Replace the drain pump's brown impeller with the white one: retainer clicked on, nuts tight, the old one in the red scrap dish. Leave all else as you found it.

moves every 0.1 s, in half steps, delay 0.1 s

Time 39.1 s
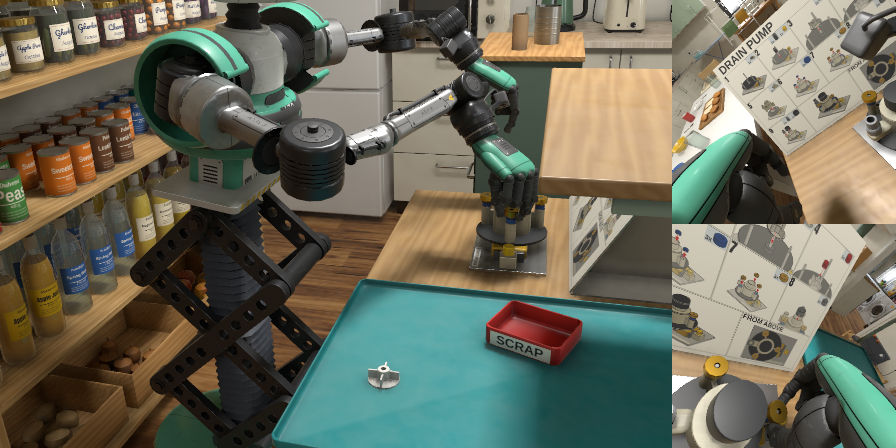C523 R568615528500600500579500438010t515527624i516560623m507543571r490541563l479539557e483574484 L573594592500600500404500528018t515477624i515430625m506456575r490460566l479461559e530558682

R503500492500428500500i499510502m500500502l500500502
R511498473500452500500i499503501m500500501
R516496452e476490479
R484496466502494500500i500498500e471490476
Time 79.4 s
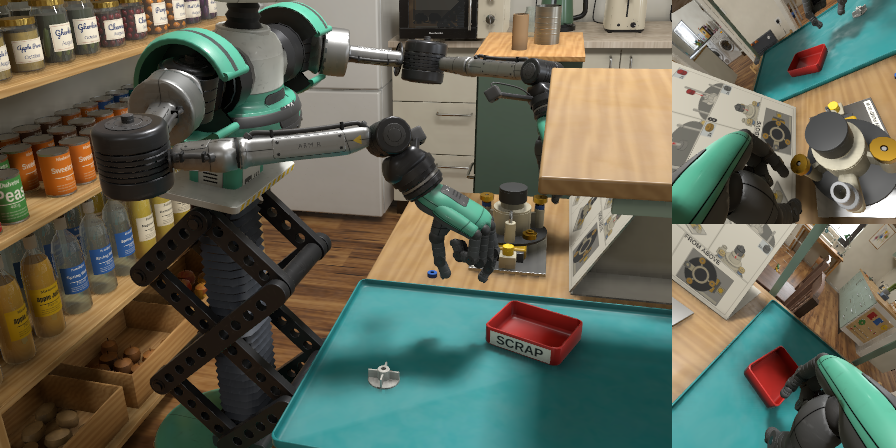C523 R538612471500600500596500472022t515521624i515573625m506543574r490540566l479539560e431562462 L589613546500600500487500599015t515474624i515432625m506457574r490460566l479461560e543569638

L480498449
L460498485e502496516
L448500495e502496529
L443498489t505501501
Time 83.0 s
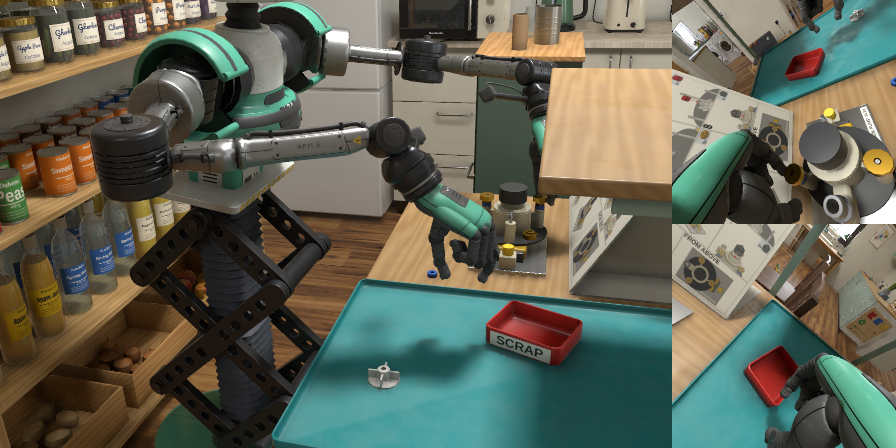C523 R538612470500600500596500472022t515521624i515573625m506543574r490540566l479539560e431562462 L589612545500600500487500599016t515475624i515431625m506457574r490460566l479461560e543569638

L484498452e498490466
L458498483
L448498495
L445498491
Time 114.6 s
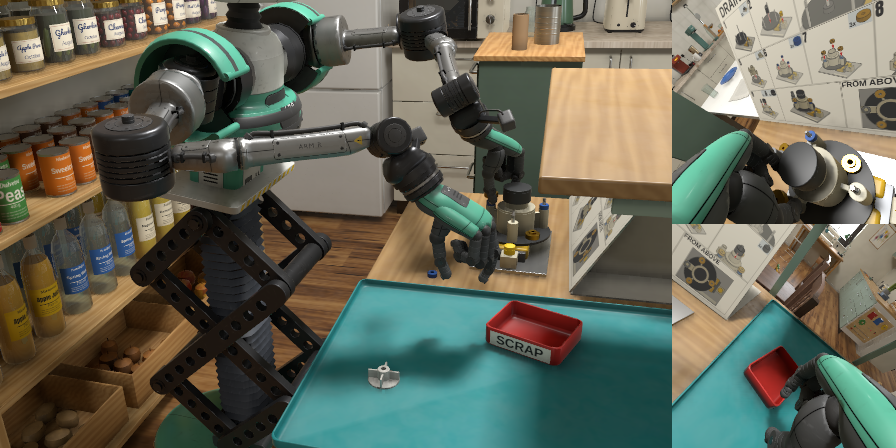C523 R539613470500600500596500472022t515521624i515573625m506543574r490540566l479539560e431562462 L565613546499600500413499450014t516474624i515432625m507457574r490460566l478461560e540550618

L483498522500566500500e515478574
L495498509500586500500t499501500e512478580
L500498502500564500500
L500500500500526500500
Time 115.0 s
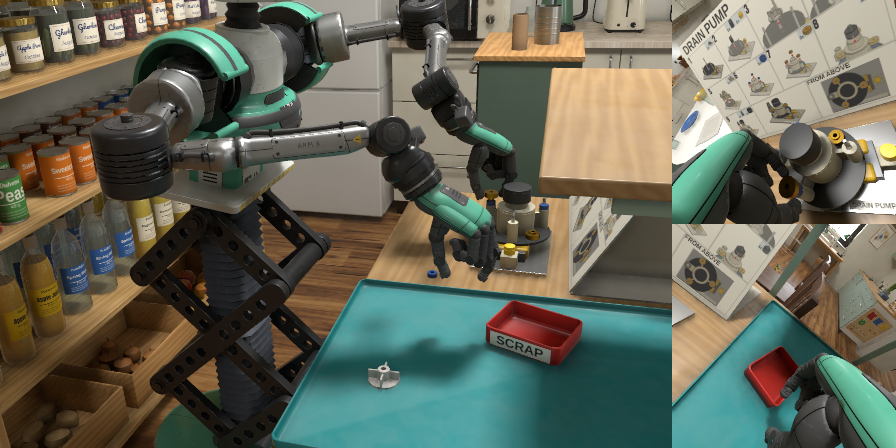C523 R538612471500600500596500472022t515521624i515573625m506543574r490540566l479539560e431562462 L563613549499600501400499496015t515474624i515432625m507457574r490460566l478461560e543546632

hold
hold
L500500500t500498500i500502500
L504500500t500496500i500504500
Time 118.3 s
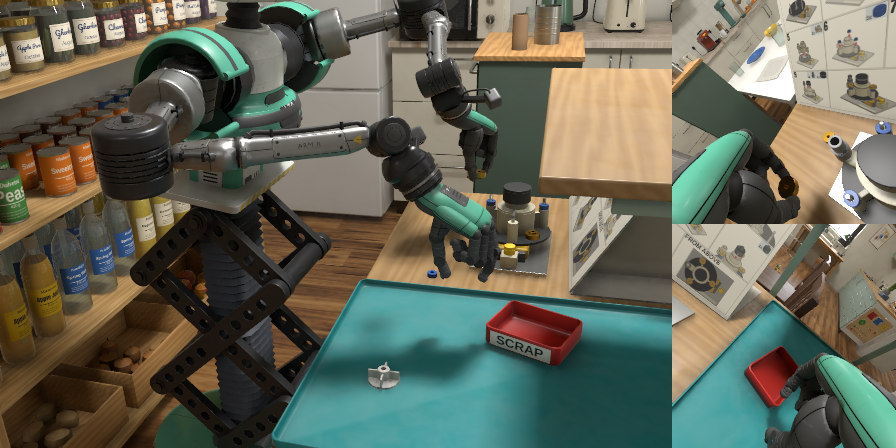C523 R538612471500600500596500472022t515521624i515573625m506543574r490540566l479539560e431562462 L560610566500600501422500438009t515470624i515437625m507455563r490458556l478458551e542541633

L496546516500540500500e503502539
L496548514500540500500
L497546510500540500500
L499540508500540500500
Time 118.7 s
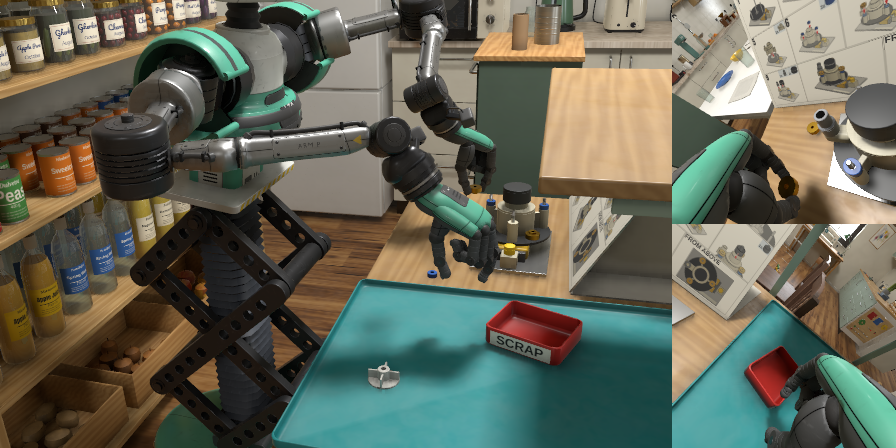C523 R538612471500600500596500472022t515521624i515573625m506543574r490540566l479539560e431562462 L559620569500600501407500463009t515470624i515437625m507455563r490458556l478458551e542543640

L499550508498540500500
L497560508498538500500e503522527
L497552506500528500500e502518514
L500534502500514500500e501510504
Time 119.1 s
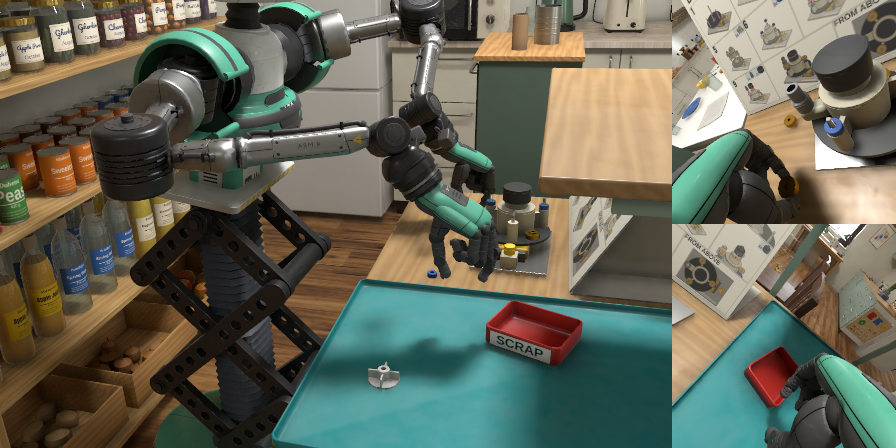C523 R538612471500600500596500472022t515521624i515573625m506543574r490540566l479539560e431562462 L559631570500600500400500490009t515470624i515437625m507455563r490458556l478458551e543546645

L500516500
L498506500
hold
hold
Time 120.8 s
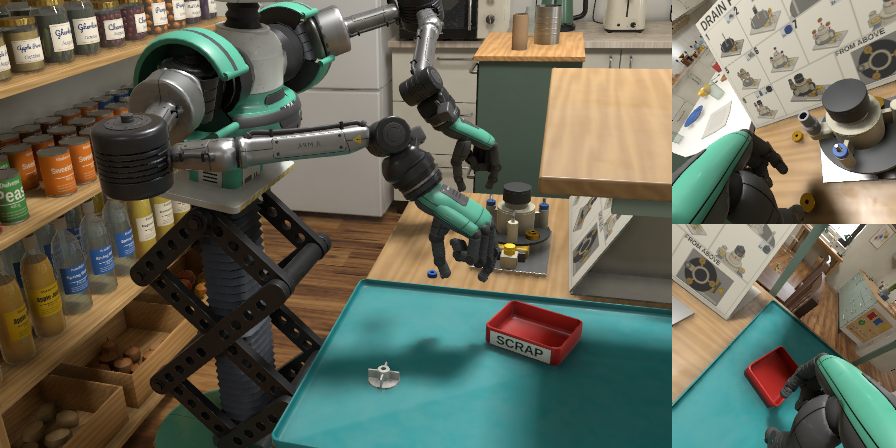C523 R538612471500600500596500472022t515521624i515573625m506543574r490540566l479539560e431562462 L560610566500600499401500484023t515480625i515427626m506457573r490460563l479461558e541536643

L520468408500484500500r500500502e494496401
L516510423500488500500r500500502
L510532455500492500500r500500502
L504532484
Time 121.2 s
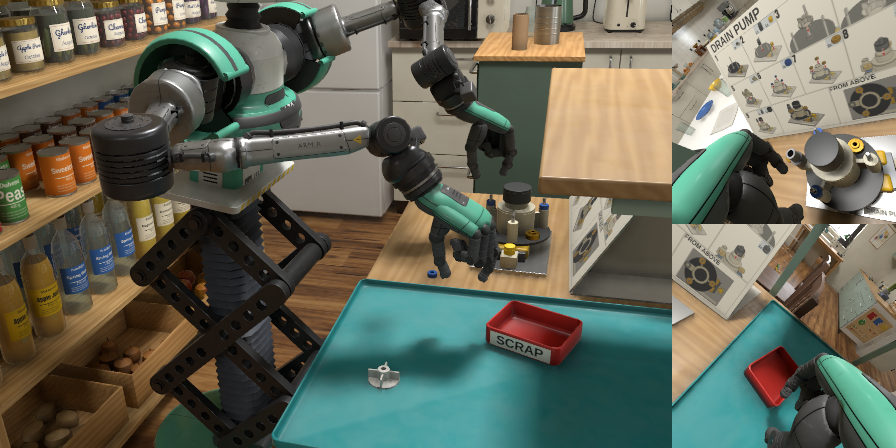C523 R538612470500600500596500472022t515521624i515573625m506543574r490540566l479539560e431562462 L563605550500600500403500474023t515480625i515427626m506456574r490460565l478461559e540537626

hold
hold
hold
L500526502500498500500t500497500i499504500
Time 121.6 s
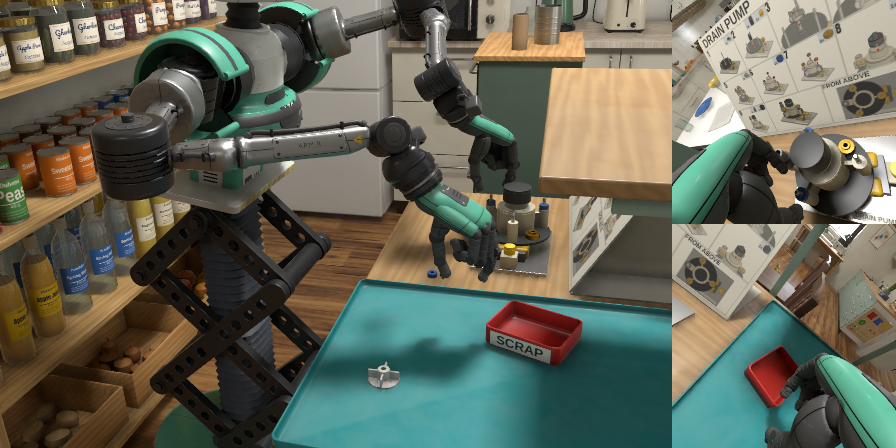C523 R538612471500600500596500472022t515521624i515573625m506543574r490540566l479539560e431562462 L563608549500600500404500474023t515480625i515427626m506456574r490460566l478461559e540538626

L500550502t500491500i500509500
L500546502t500488500i500513500
L500520500t500488500
L498506500500500498500t501496499i501506499r500500499
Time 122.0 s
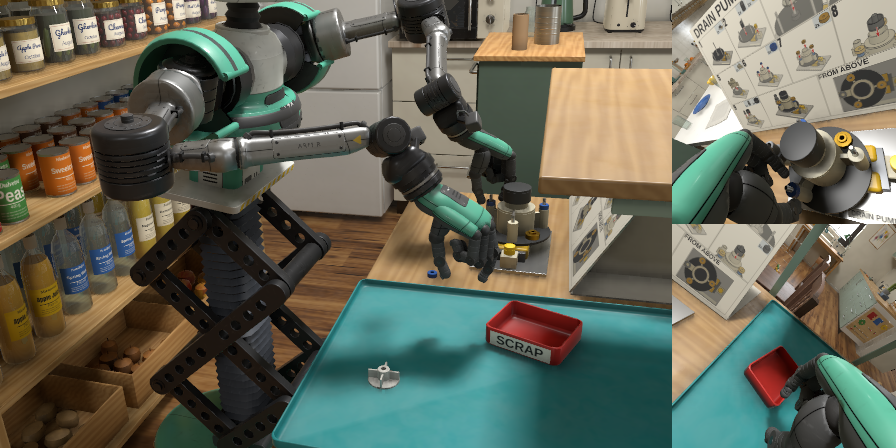C523 R538612470500600500596500472022t515521624i515573625m506543574r490540566l479539560e431562462 L563616549500600500404500473008t515470625i515437626m506456574r490460566l478461559e541542624

Lt501493497i501508497m500500497r500500497l501500498
Lt501491497i501508497
Li501508497m500500497r500500497l501499497
Lm500500497r500500497
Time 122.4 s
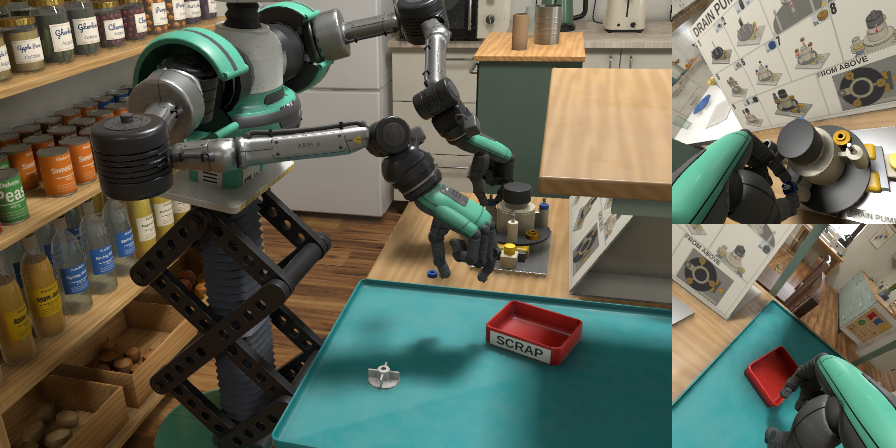C523 R538612470500600500596500472022t515521624i515573625m506543574r490540566l479539560e431562462 L563616549501600500404500473004t515468624i516441625m506456572r490460563l479461557e541542624

Lm500500497r500500497l501500498
Lt501491498i501507498m500500497r500500497l500500498
L500496500m500500497l500500498
L500480500m500500497r500499497l500500498
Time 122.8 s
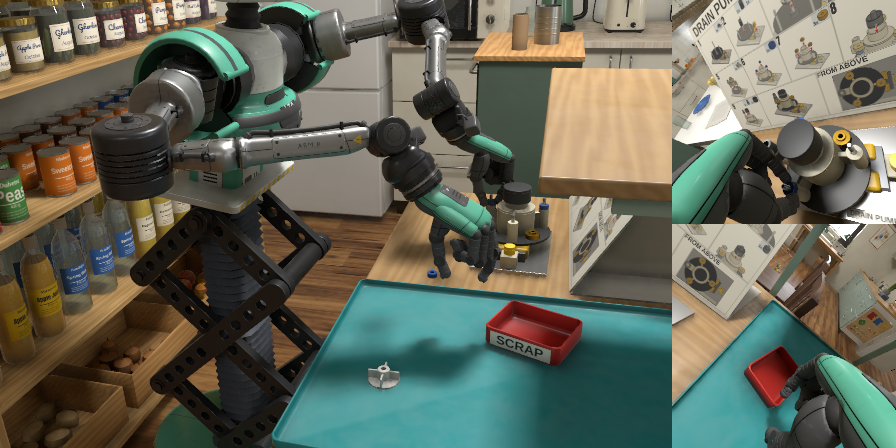C523 R538612471500600500596500472022t515521624i515573625m506543574r490540566l479539560e431562462 L563616549500600500404500473004t515468624i516441625m506456568r490460560l479460554e541542624

L500462502e495474505
L498448504500502500500m500500497r500499498l500499498
L489446511500506500500
L462464533500510500500
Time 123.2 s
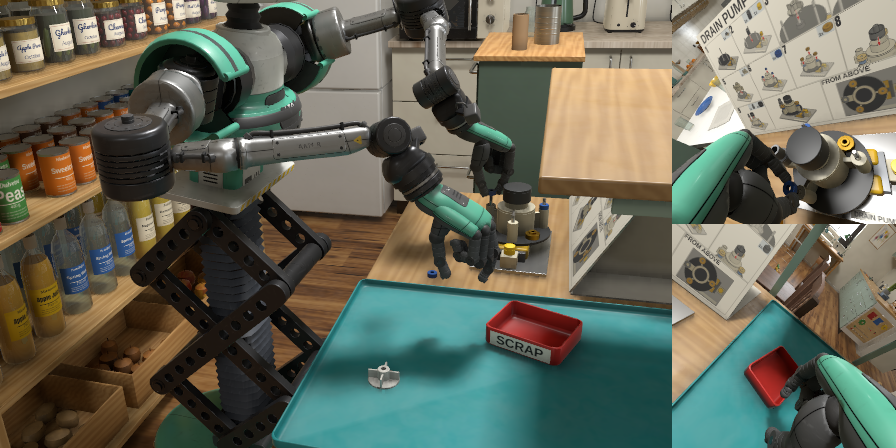C523 R538612471500600500596500472022t515521624i515573625m506543574r490540566l479539560e431562462 L563608549501600500404501474004t515467624i516441625m506456565r490459557l479459552e540537627

L434494556500512502500t500492497m500499499r499499499l500499499
L428532561500514502500e505500553
L436562557500516500500e505512537
L448586546502516500500i501508497r500498499e507524523
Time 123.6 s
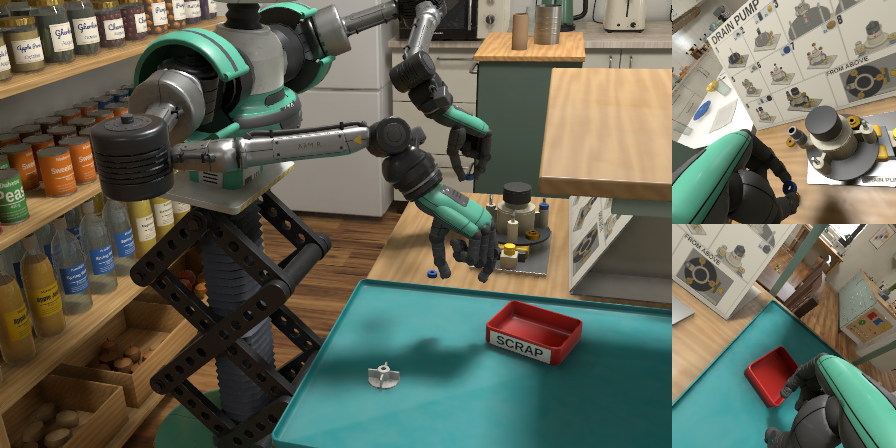C523 R538612471500600500596500472022t515521624i515573625m506543574r490540566l479539560e431562462 L551609560501600499402500483004t515467624i516441625m506455563r490458556l478458551e541536637

L457594537502514502500e510534513
L471586525500512502500
L482574514500508500500
L491552507500504500500
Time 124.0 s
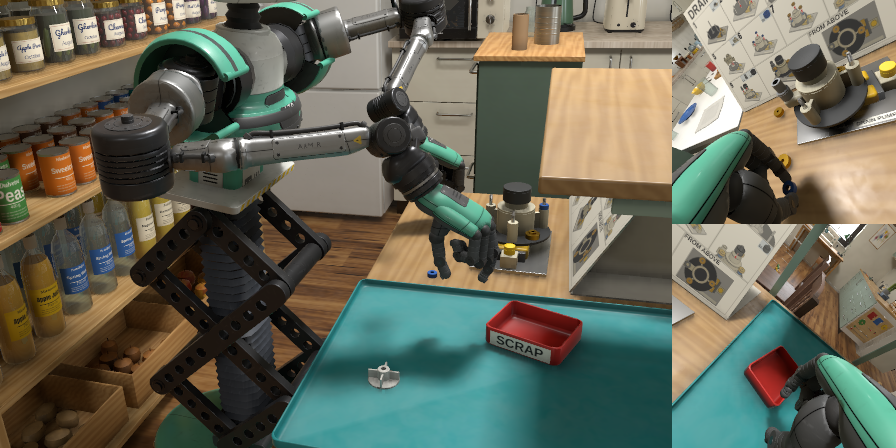C523 R538612471500600500596500472022t515521624i515573625m506543574r490540566l479539560e431562462 L543628567500600500400500492004t515467624i516441625m506455563r490457556l478458551e543544638

L496534501
L500516500
hold
hold
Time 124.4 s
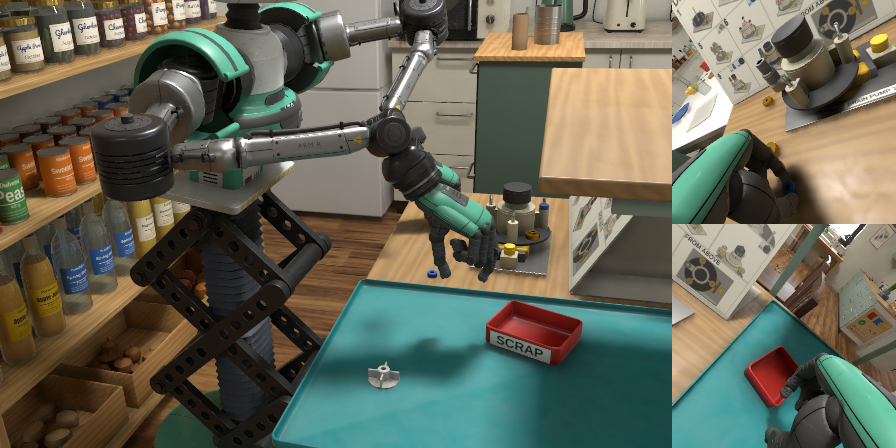C523 R538612471500600500596500472022t515521624i515573625m506543574r490540566l479539560e431562462 L542633567500600499400500493004t514467624i516441625m506455563r490457556l478458551e543546637

hold
L500504502502502500500t501494499i501506499
L500504502502504500500t500498500i500502500
Lt500501500i500499500
Lt500501500i500498500
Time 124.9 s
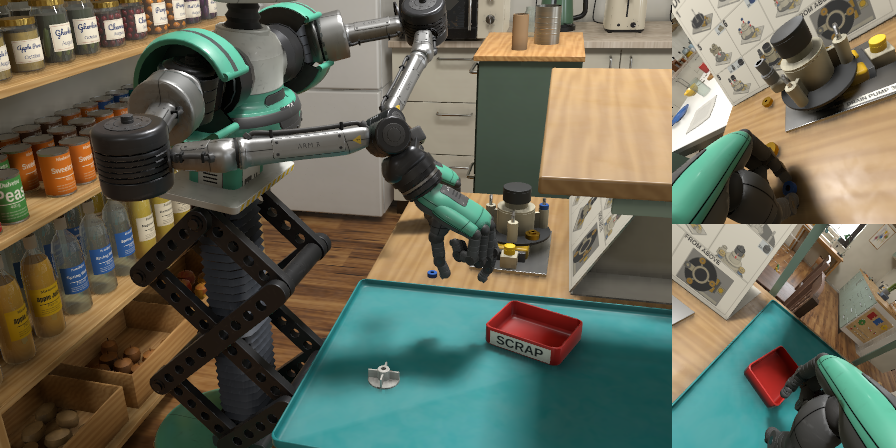C523 R538612471500600500596500472022t515521624i515573625m506543574r490540566l479539560e431562462 L542633567500600500400500495005t515468624i516441625m506455563r490457556l478458551e543546637

Lt500502500i500498500
L500500500t500503500i500497500
L500482500500504500500t500507500i500492500m500500502r500501501l500501501e497482506
L502458500500508500500t500512500i499486500m500499504r500501502
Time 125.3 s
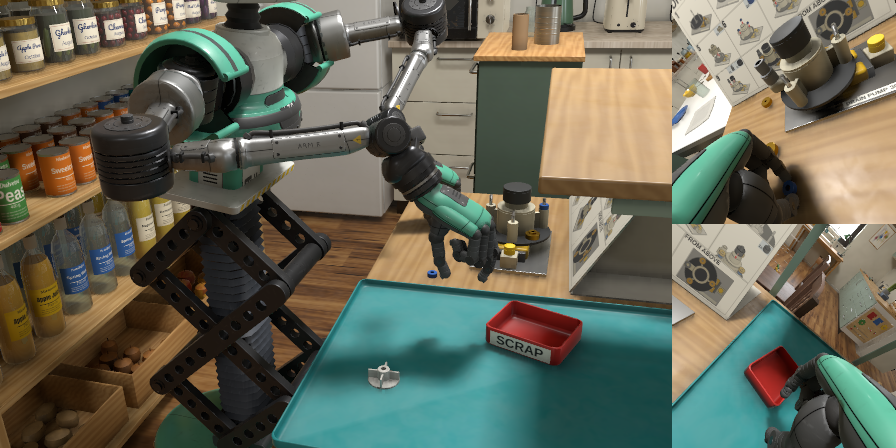C523 R538612471500600500596500472022t515521624i515573625m506543574r490540566l479539560e431562462 L542633567500600500400500495008t515470624i516438625m506455563r490457556l478458551e543545638

L509436495500516500500t500509501i499490501m500501505r500502506l501502505
L517426490500526500500t500504501m500500506r500501504l501501504
L528418483500532500500m500501505r500501507e486456547
L537412478500536500500m500501505l501501503e484458548
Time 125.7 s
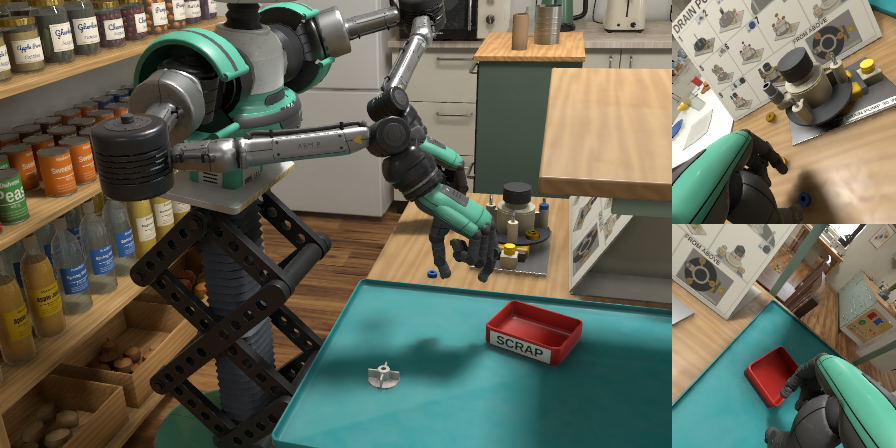C523 R538612471500600500596500472022t515521624i515573625m506543574r490540566l479539560e431562462 L545620566500600500400500510024t514480625i515427626m506455570r490459561l478460555e541537645

L546412473500538500500r500501503e483462542
L550418470500538500500r500500502l500501502
L559438467498538500500r500500501l500500502
L565462462498538500500
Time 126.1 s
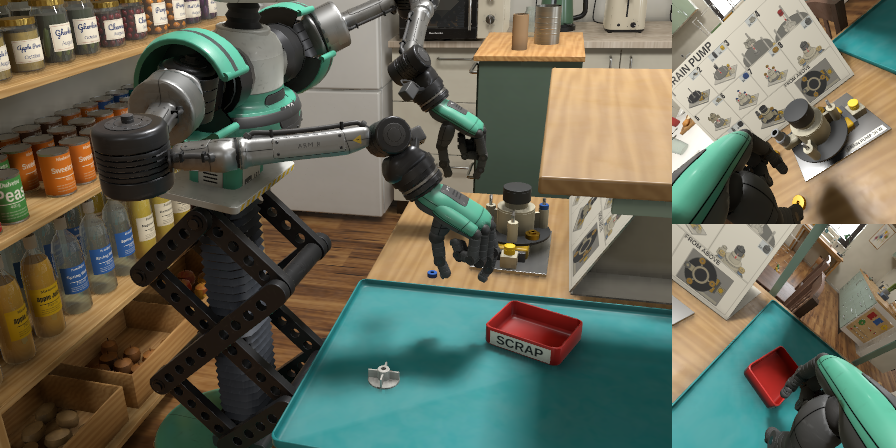C523 R538612471500600500596500472022t515521624i515573625m506543574r490540566l479539560e431562462 L554603560500600500407500536023t515480625i515427626m506456574r490460566l479462558e538532652

L576484457500538500500
L585496452500538498500e511520479
L589502449500538498500e512522465
L587504450498538498500e513528459
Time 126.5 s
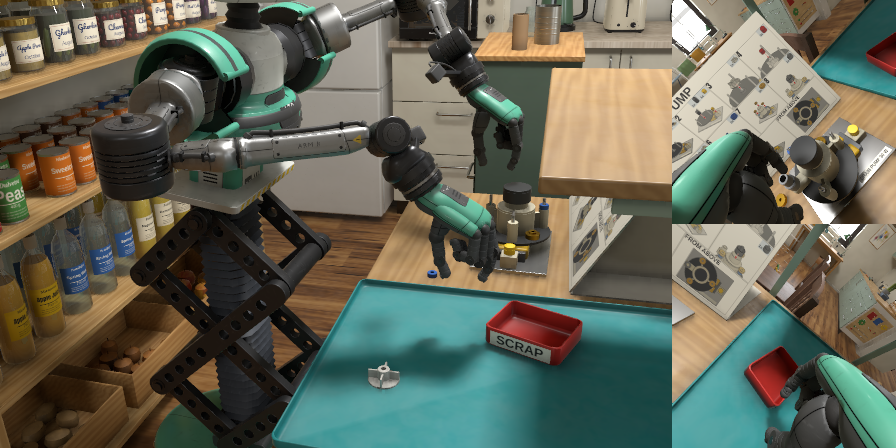C523 R538612471500600500596500472022t515521624i515573625m506543574r490540566l479539560e431562462 L571599550500600500420500560023t515479625i515427626m506456574r490460566l479461559e540535648

L576512457498538498500
L561524465498536500500
L537538480500530500500
L513550492500522498500
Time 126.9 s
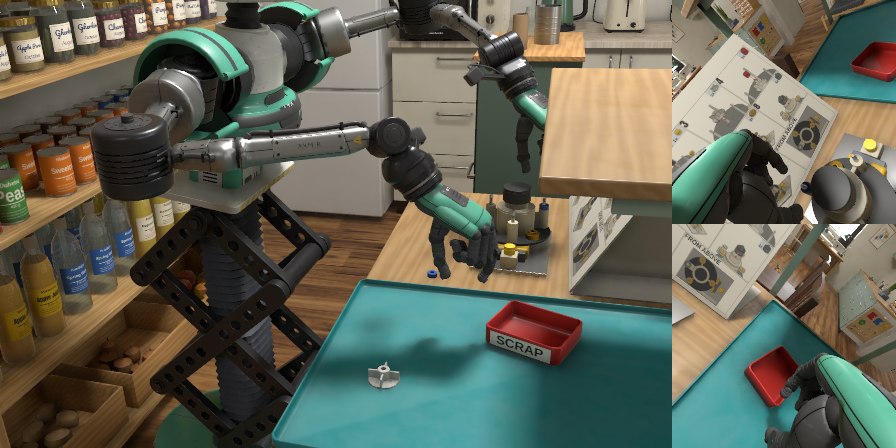C523 R538612471500600500596500472022t515521624i515573625m506543574r490540566l479539560e431562462 L585602542499600500438500579023t515479625i515427626m506456574r490460566l479461559e543543641

L500538500498512498500
L498516502
hold
hold
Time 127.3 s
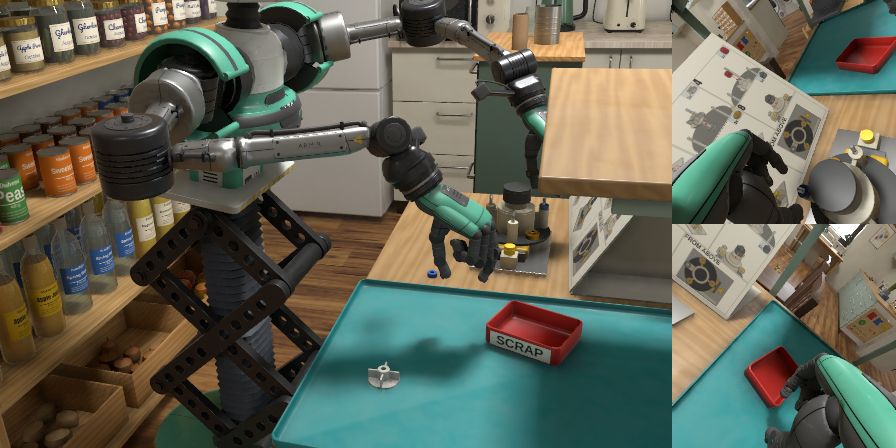C523 R538612471500600500596500472022t515521624i515573625m506543574r490540566l479539560e431562462 L586608541500600499445501583023t515479625i515427626m506456574r490460566l479461559e543547641

L498528498t500496500i500504500
L499550496502500500500t500490500i500509500e501514488
L499546496t500487500i500513500
L500520498t500497499i500504499
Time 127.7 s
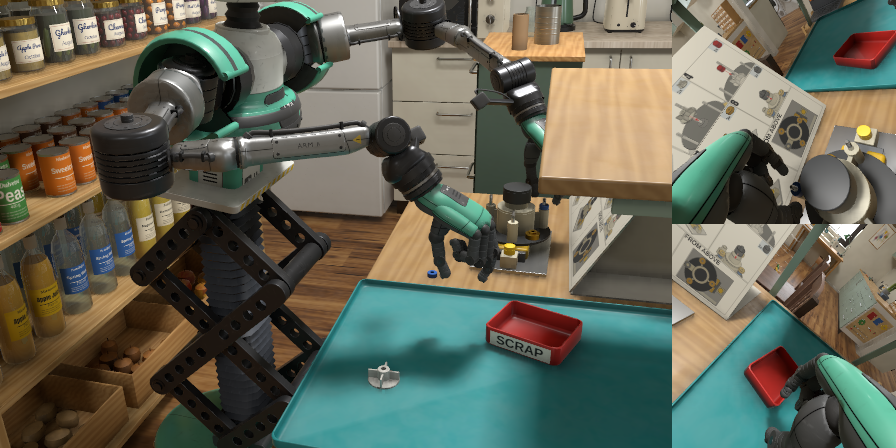C523 R538612471500600500596500472022t515521624i515573625m506543574r490540566l479539560e431562462 L586615541500600500445500583013t515473625i515433626m507456574r490460566l479461559e543549639

L498506500t501493498i501508498m500500499r500500499l500499499
Lt501489497i501510497m500500497r500500497l501500497
Li501509498l501500497
Lt501492498i501506498m500500497r500500497l501500497
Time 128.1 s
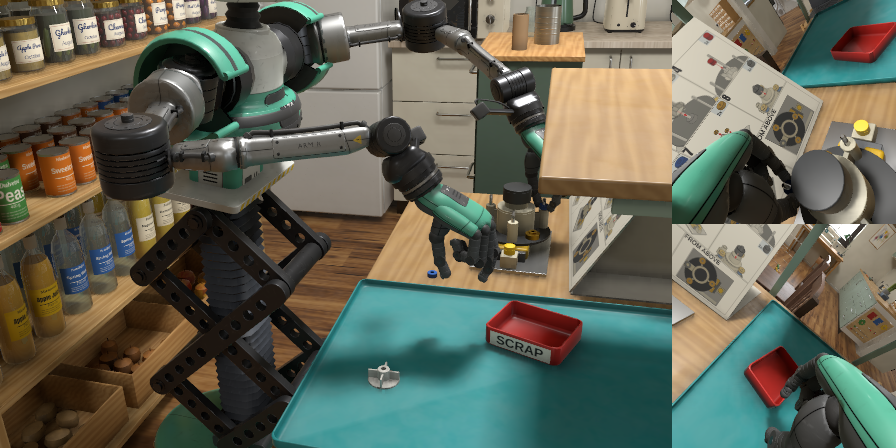C523 R538612471500600500596500472022t515521624i515573625m506543574r490540566l479539560e431562462 L585616541500600500445500583004t515467624i516440625m507456572r490460564l479461557e543549639

Lm500500497r500500497l501500498
Li501506498m500500497r500500497l500500498
Lm500500497r500500497l500500498
L500496500i501507498m500500497r500500497l500500498
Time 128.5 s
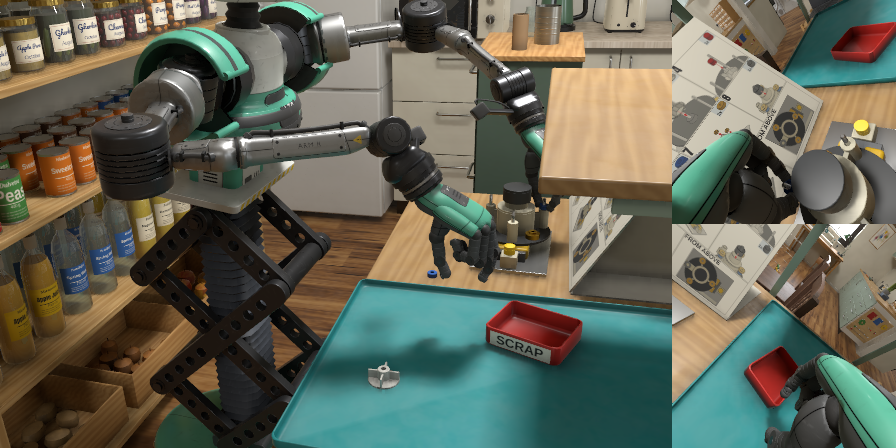C523 R538612471500600500596500472022t515521624i515573625m506543574r490540566l479539560e431562462 L585616541500600500445500583004t514467624i516440624m507456568r490460561l479461554e543549639

L500482498t502492498m500500497l500499498
L500464500m500500497r500499498
L498448502t502491498m500500497l500499499
L495446511
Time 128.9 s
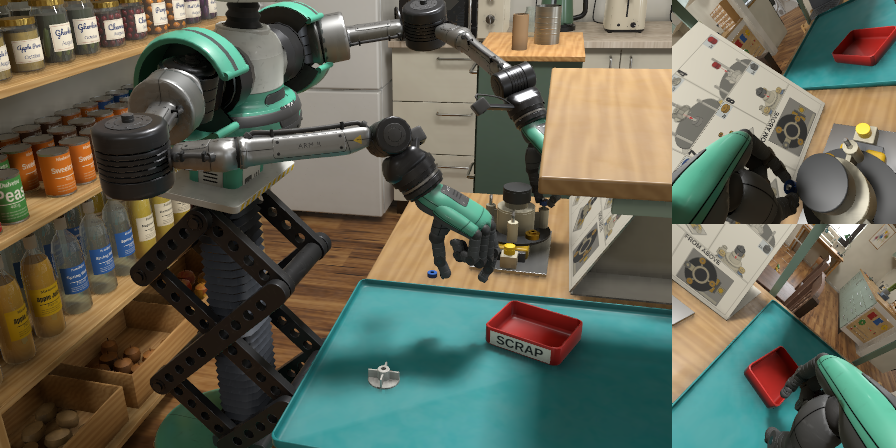C523 R538612471500600500596500472022t515521624i515573625m506543574r490540566l479539560e431562462 L586611541500600500445500583004t515467624i516441625m507456564r490459558l479460552e543547640

L488460547m500499499r499499499l500499499
L481480584e490482583
L477498606e481486604
L473512605500500502500t500492498i501508498r500499499l500499500
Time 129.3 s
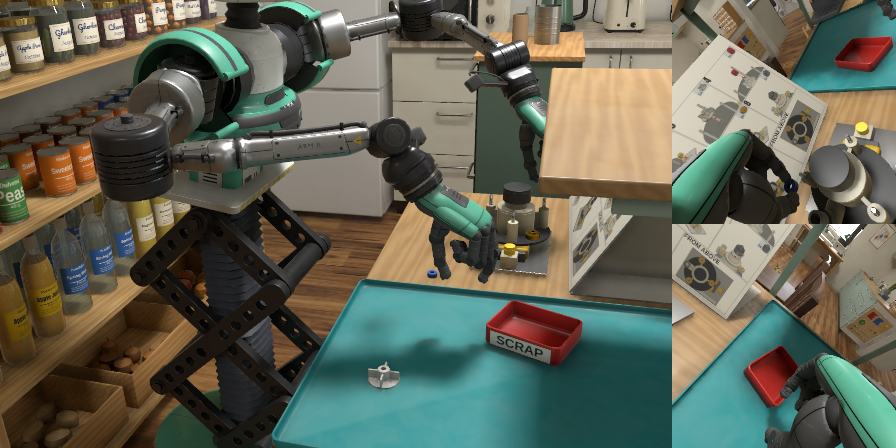C523 R538612470500600500596500472022t515521624i515573625m506543574r490540566l479539560e431562462 L583605552501600500445500583004t516467624i516440625m507455563r490458557l478459551e541543655

L476540594
L480566580
L484588564t501491497i502510497r500499499
L488594551t500494498i501507498r500499500e490530529
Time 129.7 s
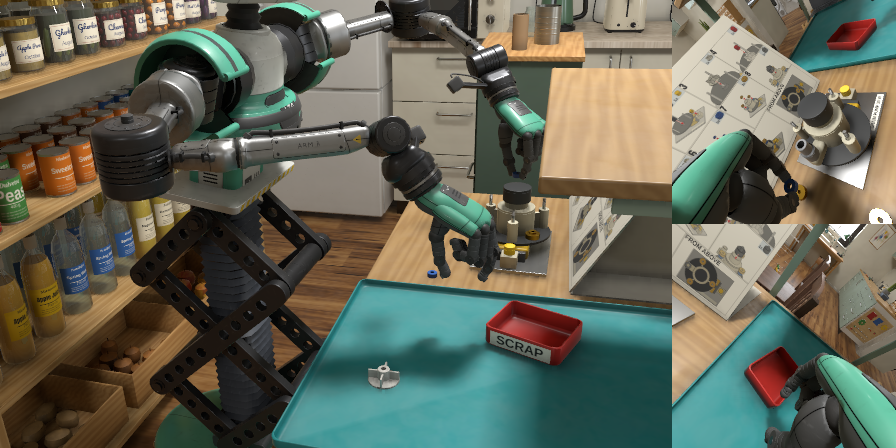C523 R538612471500600500596500472022t515521624i515573625m506543574r490540566l479539560e431562462 L578614571500600500445500583004t515466624i516440625m507455563r490458556l478458551e536549670

L492588533t500496499i500504499m500500502r500500501l501501501
L494572517m500501503r500501502l501501502
L497552508i501504499m500501503r500501503l501501502
L500532502m499501503l500501502
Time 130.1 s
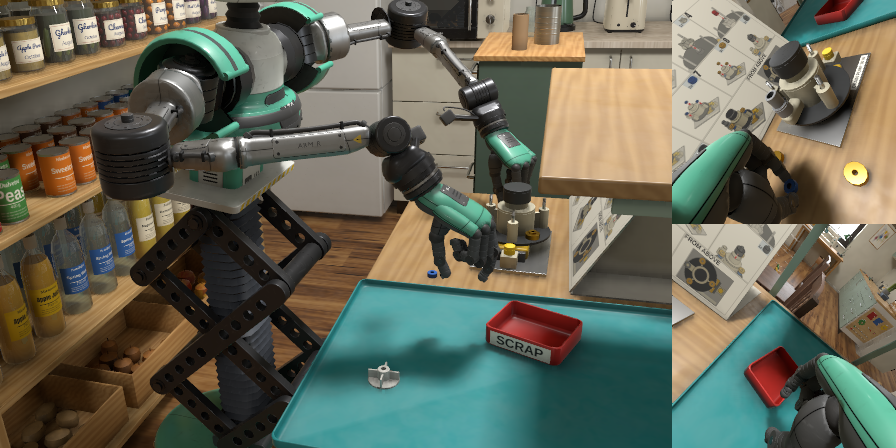C523 R538612471500600500596500472022t515521624i515573625m506543574r490540566l479539560e431562462 L577631577500600500445500583004t515467624i516440625m507456565r490458558l479459552e536554672

L500514500
hold
Lt501494499i500505499
Li501507498m500499499
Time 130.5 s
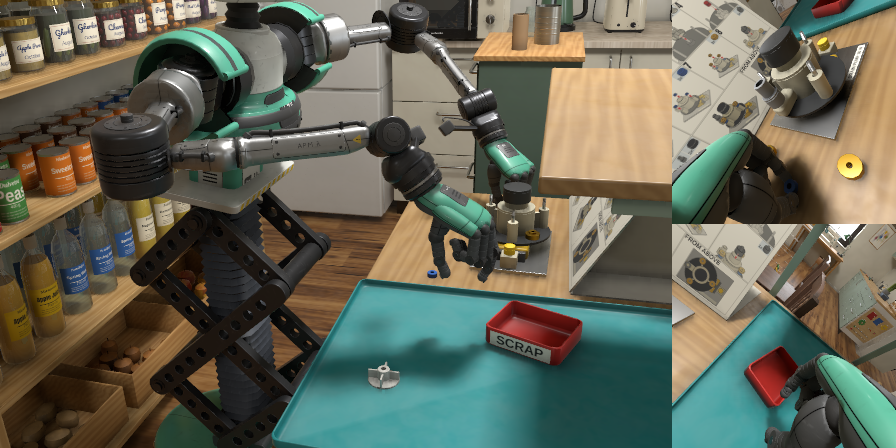C523 R538612471500600500596500472022t515521624i515573625m506543574r490540566l479539560e431562462 L577633577500600500444500583004t514467624i516440625m506456567r490458559l478460554e536554672

Lt501495499i500505499r500500499
L500506502500502500500t500498499i500502499m500501500r500500499
L500506502500504500500t500501500i500499500m500501501r500500501
Lt500502500i500498500r500500501
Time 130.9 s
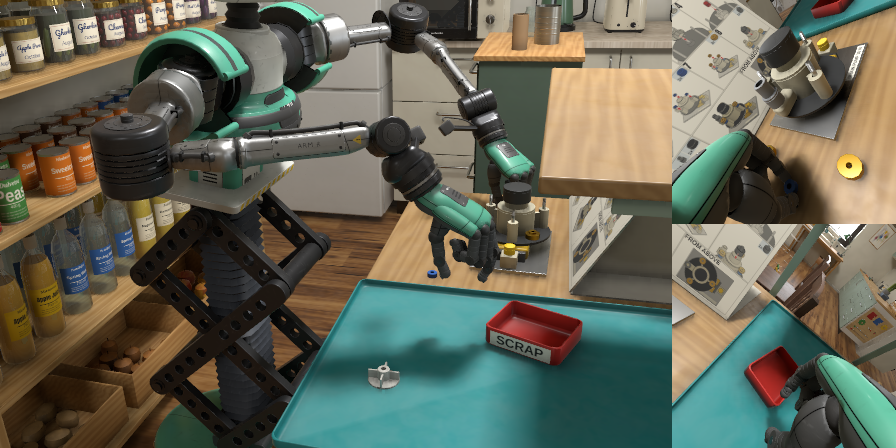C523 R538612471500600500596500472022t515521624i515573625m506543574r490540566l479539560e431562462 L577633576500600500445500584004t514467624i516440625m506457567r490458559l478460554e536554672

Lt500503500i500498500
Lt500504500i500497500
L500502502t500508500i500493500m500500501r500500501l500500501
L500484502502504500500t500515500i499485500m500500502r500500502l500500502
